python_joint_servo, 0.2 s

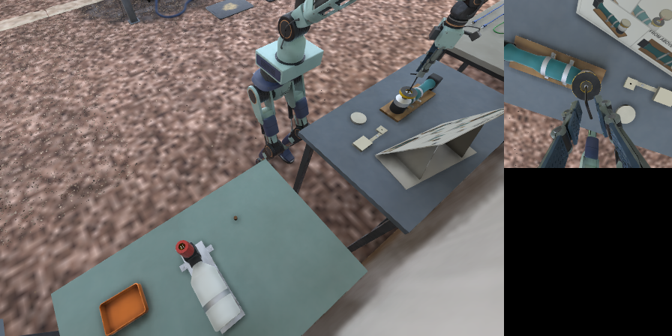R joints -4 45 53 76 -36 77 -159, 501 323 1063, 0 -1 -100, 59 -81 1, 26. Torso joints 386. Base. Camera 780 -755 1690, -43 29 -86, 59 81 -2
arm.servo_j([-0.074, 0.785, 0.921, 1.324, -0.620, 1.337, -2.774])
arm.gripper.move(0.026)
torso.move(0.386)
base.move(0.000, 0.000, 0.000)

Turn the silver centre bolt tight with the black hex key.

arm.servo_j([-0.073, 0.797, 0.912, 1.349, -0.631, 1.303, -2.770])
